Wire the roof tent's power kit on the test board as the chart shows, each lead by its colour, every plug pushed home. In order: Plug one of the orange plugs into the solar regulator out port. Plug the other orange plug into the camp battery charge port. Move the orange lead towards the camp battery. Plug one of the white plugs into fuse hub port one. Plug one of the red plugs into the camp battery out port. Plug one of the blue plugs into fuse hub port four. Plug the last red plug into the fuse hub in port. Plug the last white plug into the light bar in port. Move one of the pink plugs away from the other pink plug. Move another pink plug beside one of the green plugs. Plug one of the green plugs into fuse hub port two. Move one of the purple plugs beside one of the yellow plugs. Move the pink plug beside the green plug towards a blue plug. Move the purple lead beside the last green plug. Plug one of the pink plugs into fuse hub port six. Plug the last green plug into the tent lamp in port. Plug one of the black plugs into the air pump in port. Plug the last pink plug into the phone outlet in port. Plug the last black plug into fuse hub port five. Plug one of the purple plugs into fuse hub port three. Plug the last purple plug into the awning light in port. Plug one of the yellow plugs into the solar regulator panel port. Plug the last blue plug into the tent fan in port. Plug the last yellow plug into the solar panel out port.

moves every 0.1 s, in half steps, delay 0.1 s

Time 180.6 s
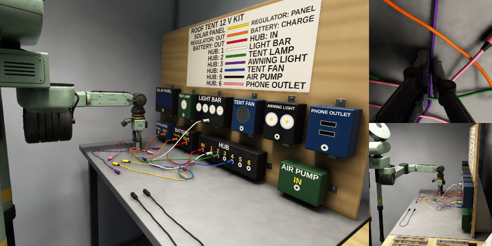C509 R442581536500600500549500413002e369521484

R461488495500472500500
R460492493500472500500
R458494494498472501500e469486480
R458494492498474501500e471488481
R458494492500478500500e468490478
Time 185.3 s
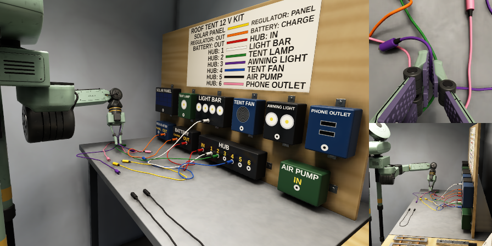C509 R421575526517592465410500456002e356523476

R496516507517500508500
R496516507517500508500
R498516507517500508500
R498514507517500508500
R498512507514500506500
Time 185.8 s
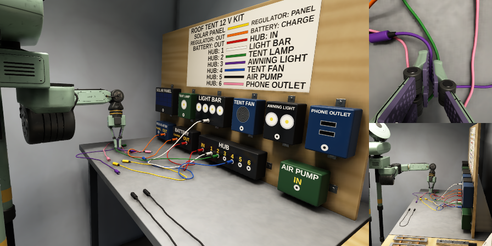C509 R421579528510597479410500456002e353522474

R497512505512500507500e494486493
R499514504512500507500e497488497
R497510505512500505500
R499506502507500502500
hold
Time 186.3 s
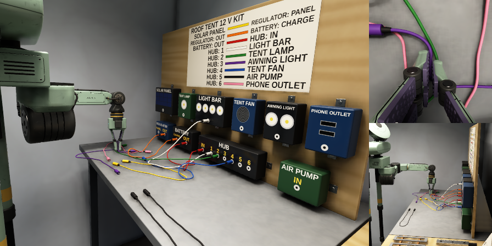C509 R420582529505599490410500456002e352520473

hold
hold
R500496500
R500488500
R498476499
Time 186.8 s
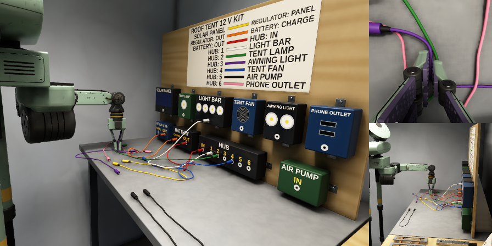C509 R420581529505599490410500456002e352520473

R497466497
R496460495498496501500
R499458496498494499500
R501458496495492497500e501480498
R501458496495490497500e504476499
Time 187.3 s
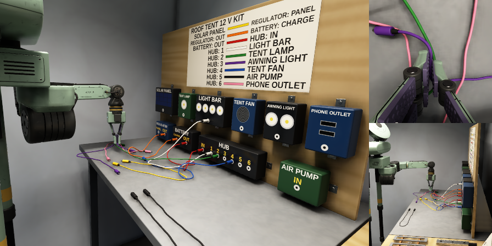C509 R420572528506599490411500454002e351517472

R503456495495490497500e504478499
R503458495495490497500e504482499
R505460494495492497500e504482499
R507460494496494499500
R507468494
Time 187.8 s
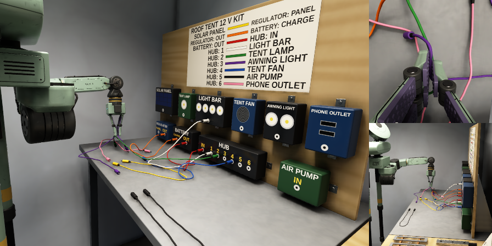C509 R420561527509599486416500446002e352511471

R505476496
R502482499
R502488499
hold
hold
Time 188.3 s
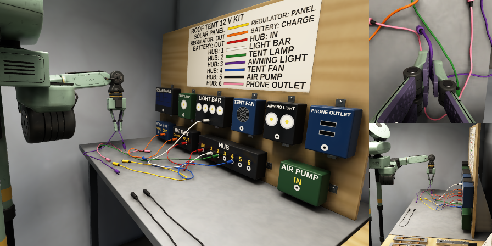C509 R421556526509599485416499446002e353509472

hold
hold
hold
hold
hold
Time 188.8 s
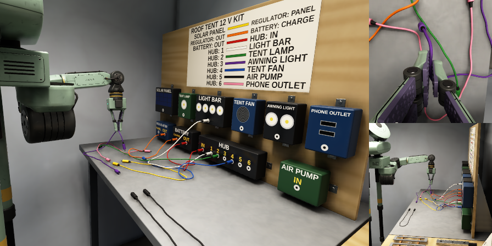C509 R421556526509599485416499446002e353509472

R497502503500498500500
R492508507502496499500
R487516512502494499500
R482522518502492501500
R478526523503488503500e494504495
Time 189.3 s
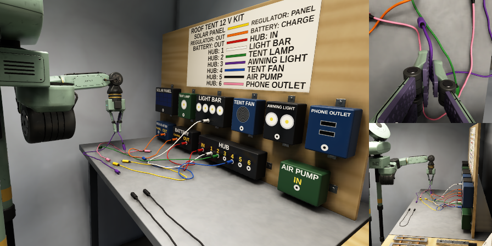C509 R419559529509599487418500443002e352510471

R478528523506488505500e494502495
R477530521506486505500e492506494
R479532521505486503500e493510496
R482536518505486503500
R486540515506488505500
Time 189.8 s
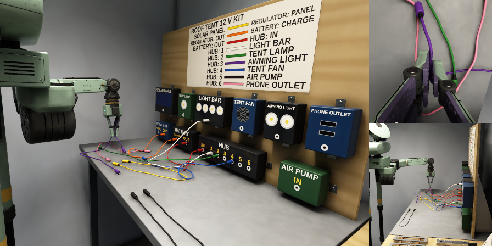C509 R414566534507599491425500434002e351512471

R490540509503490503500
R490542507502494501500
R493540506
R495538504e498510501
R497532503e501506502
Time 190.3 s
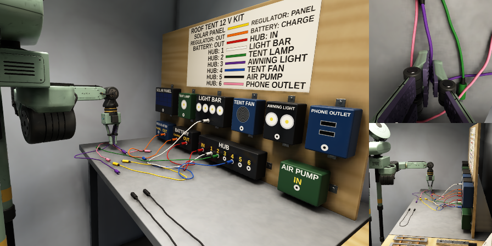C509 R411578536506600494429500430002e350517471

R497526503e498512501
R498518501e498512501
R498510501
hold
hold
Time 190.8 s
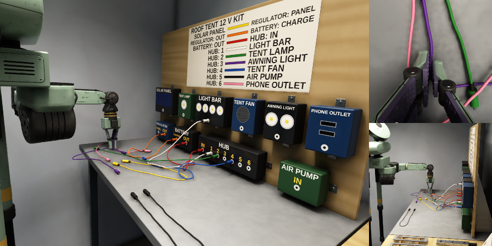C509 R411582536506600494429500430002e349519471

hold
hold
R500500500500498500515
hold
hold
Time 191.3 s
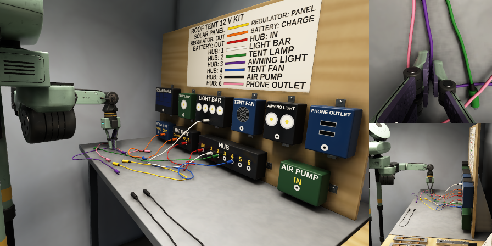C509 R411582536506600494430500429007e349519471

hold
hold
hold
R500496500500502500506
R500482500
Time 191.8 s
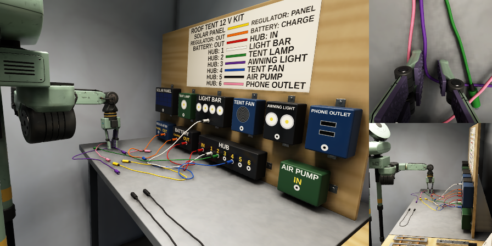C509 R411582536506600494429500429021e349519471

R508464500500498500500
R534450494500492500500
R562446490500484500530e529468519
R576460488498466501500e533468521
R575480486498450499500e528476517
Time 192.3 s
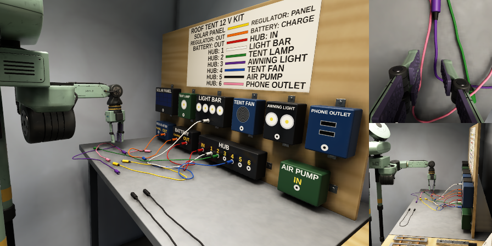C509 R419571535507600495435500424030e352514472

R571492487499440498500e525484515
R566498489499438498500e523488514
R566500489499436498500e525486515
R564502489499438498500e527484515
R564502489499440498500e529484514
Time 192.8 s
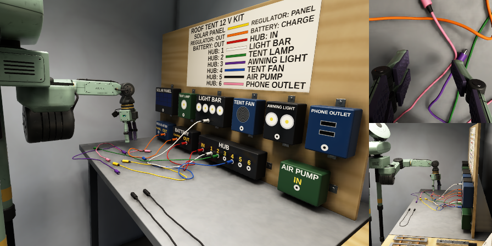C509 R439570532510600499490500401054e361508477

R566500489501442496500e529486514
R562500490501450498500e531482514
R554500492499462498500
R544502493499476498500
R528500496
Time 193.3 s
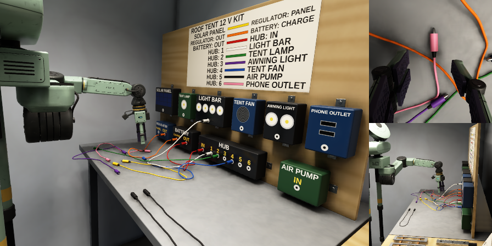C509 R453570530511599503527500404054e368505481

R514500498
hold
R500500500
hold
R498502499501500502470
R496512499499500504500
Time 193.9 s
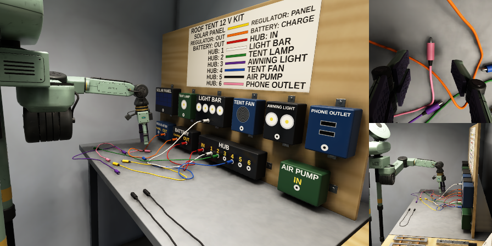C509 R455570529511599503529500404052e370505482

R496522499498502509500
R494536500496504514500
R493542498494504516500e529502514
R496542499496502514500
R499532498
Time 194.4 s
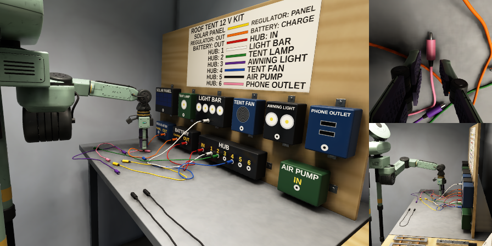C509 R454579529501600500527500404024e375506485

R500522500
R498514501
hold
hold
hold
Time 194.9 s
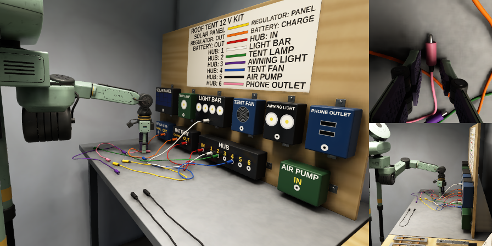C509 R454582529500600500527500404024e376508485

R502502499500498500476
R502502499500494500500
hold
hold
hold
hold
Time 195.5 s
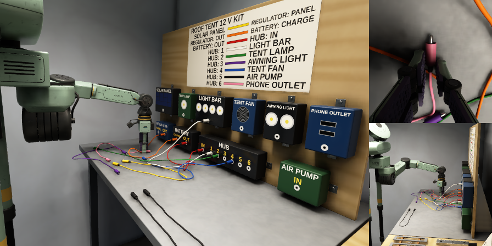C509 R454582529500600500529500404012e376508485

hold
hold
R499482498
R499458498
R502420499500498500500e501462489
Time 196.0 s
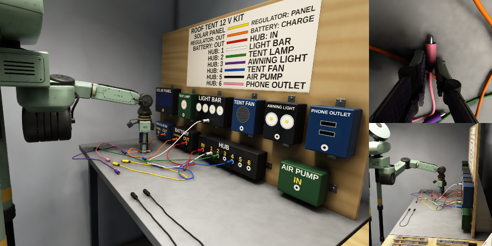C509 R454580529500600500529500404011e375507485

R504392501
R508372500501496498500e506466492
R512372498499494498500e513470494
R518370499499494498500e525456493
R529370493499494498500e537444491
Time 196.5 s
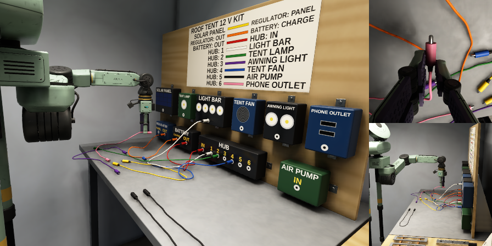C509 R455554528501600501532500405011e376499483

R541380469e537464497
R549396441501494498500e533472499
R554422415501492498500e525482499
R555442398499492498500e524490503
R557458385499494498500e523488501
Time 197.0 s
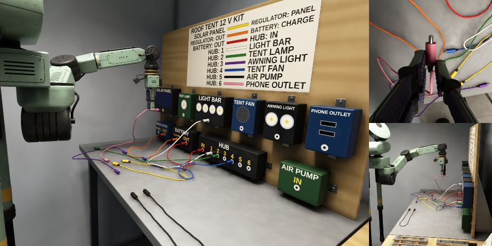C509 R467524515503600502538501408011e385489481

R557470383499494498500e525482499
R560484380499492498500e536496508
R563496381499492496500
R566512386499492496500
R567524388499494498500e563508515
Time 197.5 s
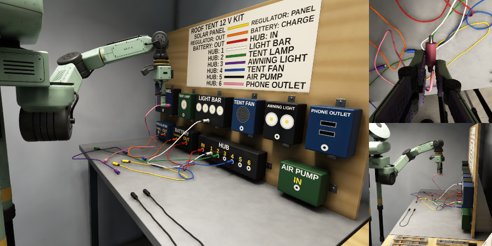C509 R481519488505600503543501410011e392487482

R568538392499494498500e572514516
R572548397501494496500e582522517
R574552399501492496500e590526515
R575554402499492496500e593516504
R579560408499494496500e605528502
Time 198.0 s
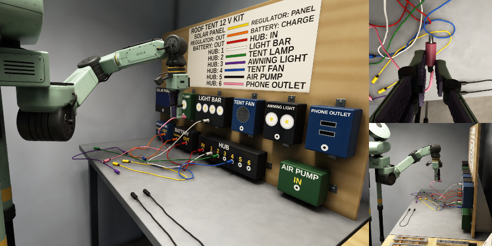C509 R501530458507600505550501413011e417490485

R582564417501494496500e611536496
R588572430501494496500e607534489
R594580443501494498500e601528480
R597584461501494496500e593530476
R597586475501494496500e585538477
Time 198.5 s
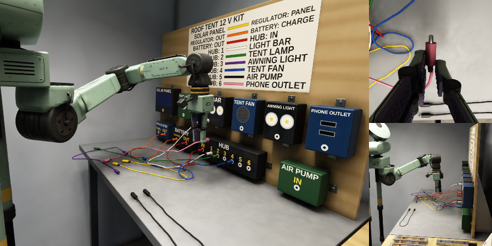C509 R521546440508600506554501416011e439496483

R600586493501494496500e580542474
R603582509e574548474
R591568525501498498500e560542476
R573550535e540532482
R551532533
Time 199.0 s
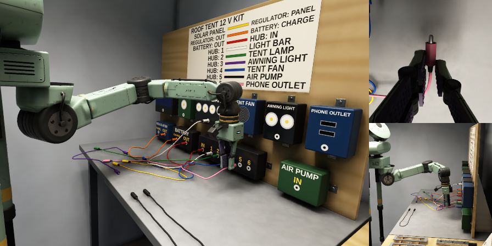C509 R545566438508599507557501418011e460507476

R530518524
R515508514501500498500
hold
R501500502
hold
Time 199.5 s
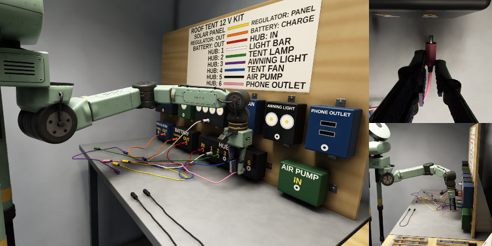C509 R553571443510599507557500418011e464510474

R501500502
R506498507494500508500
R511498509489500514500
R515500510
R516502512
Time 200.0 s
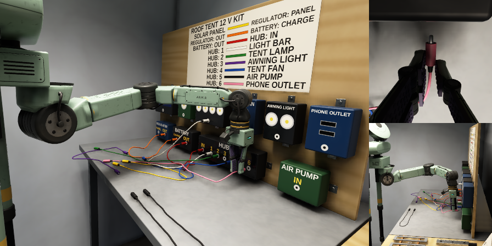C509 R554571444504600503557500418011e467512472

R514502511503500495500
R511502509506500492500
R511500507506500492500
R511498507506500492500
R513496509507500489500
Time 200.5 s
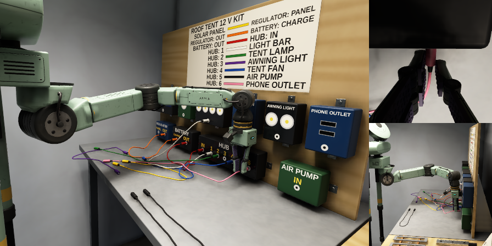C509 R557571446507600505557500418011e467512472

R514494511507500489500
R515494510505500490500
R515494510e494490502
R514494511
hold
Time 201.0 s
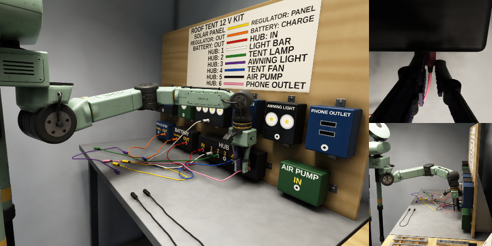C509 R558571447511599508557500418011e466511473

hold
R503498503501500498500
R500500500500500500512
hold
hold
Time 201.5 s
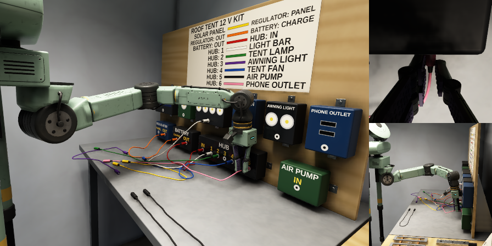C509 R558571447511599508557500418011e466511473

hold
hold
hold
R498498499
R490486495501500498500
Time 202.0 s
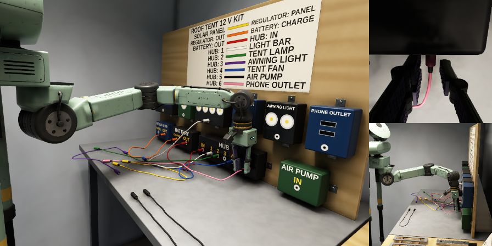C509 R558571447511599508557500418023e466511473

R476472484503498495530
R448464465501496498500e467468516
R419466447500492500500e458462519
R395476442500482500500e447462524
R381486452501474502500e439468527
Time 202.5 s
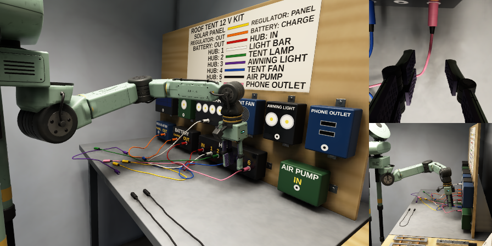C509 R543564438513599510562500422046e457504477

R373496473499470502500e428474532
R373502500497466503500e414478534
R377506528497464503500
R382506552499462502500
R389506569499460502500
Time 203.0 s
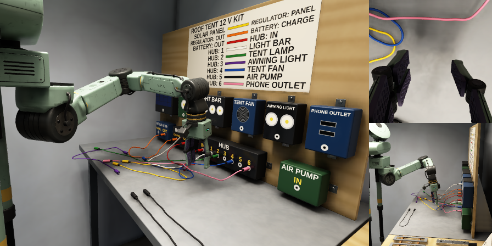C509 R511564440510599513583499444053e433498486

R394506578497458503500e383534533
R399506580497456503500
R397508583499454502500
R401506580501456502500
R401506580499456502500e377506487
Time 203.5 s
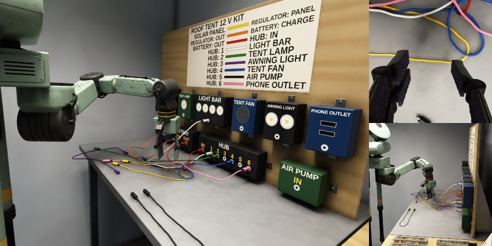C509 R484565460504599515598499479053e401504491

R401506582499454502500e379504478
R401506582499454502500e383508470
R403506579501456502500e389510464
R399506580501454502500e393510457
R399504580500454500500e400492446
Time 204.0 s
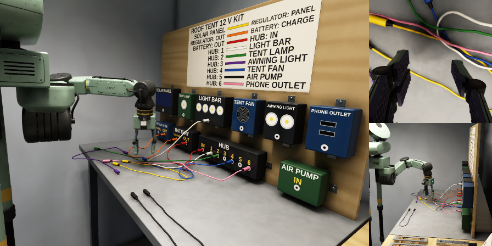C509 R459567480498599514598500519053e370507482

R401504580498456501500e414488444
R401504582500458500500e423498446
R399506582500456500500e433508449
R401506580500458500500e445508454
R399506582501460502500e452508458
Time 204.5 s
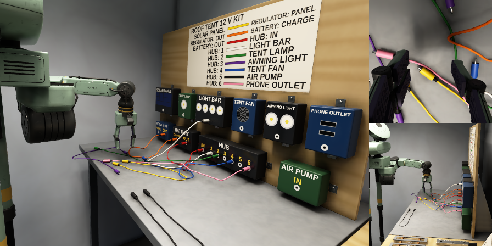C509 R435568499494599511585499552053e353507471

R397506583501462502500e459508462
R397506583500464500500e467508468
R399506580500466500500e473506473
R399506582501468502500
R414504569501476502500
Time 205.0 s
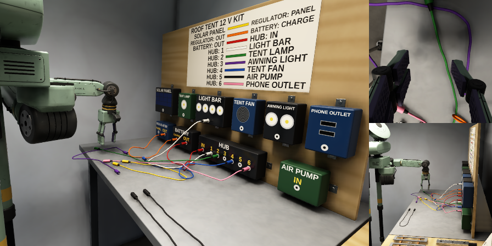C509 R409569520491599507564500577053e343509461

R430504558502482501500
R452502541502490501500
R470502526
R488500510500498500500
R497500503
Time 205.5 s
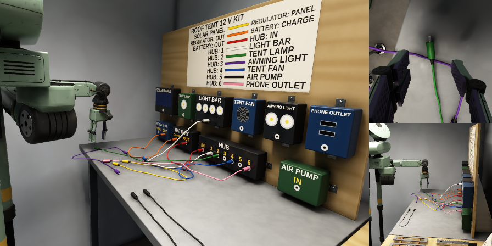C509 R394570532490599506554500584053e341512460

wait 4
R502500499
hold
hold
hold
R504510499499498496470e500500500
R508522498496494493500
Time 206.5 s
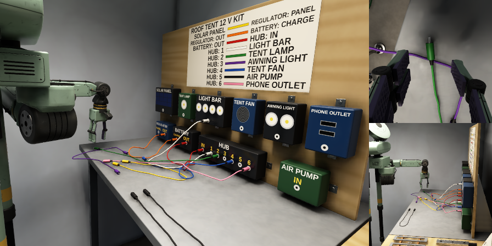C509 R395570532490599506554500584053e341512460

R508536498492488488500
R508542498491484484500
R504542499494488487500
R502534499498494494500
R500522500
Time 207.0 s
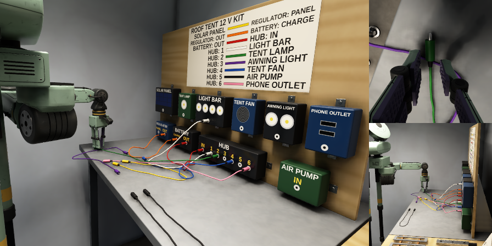C509 R396580531500600500546500589023e340519461

R500514500
hold
hold
hold
hold
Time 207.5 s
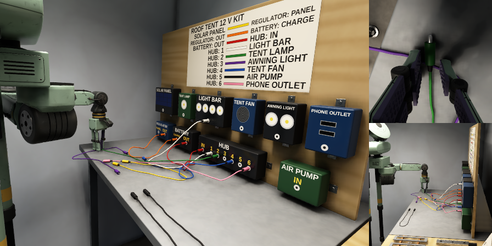C509 R396582531500600500545500589023e340520461

R500502500500500500490
R500502500500502500490
R500502500500502500490
R500502500500502500490
R500500500500500500493
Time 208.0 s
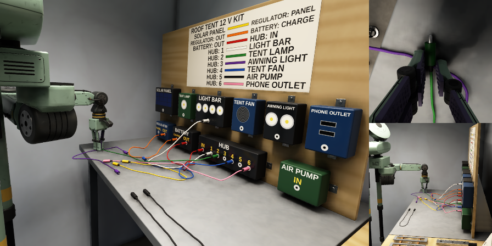C509 R396582531500600501546500589012e340521461

R500500500500500500494
R500500500500500500494
hold
hold
R500484500
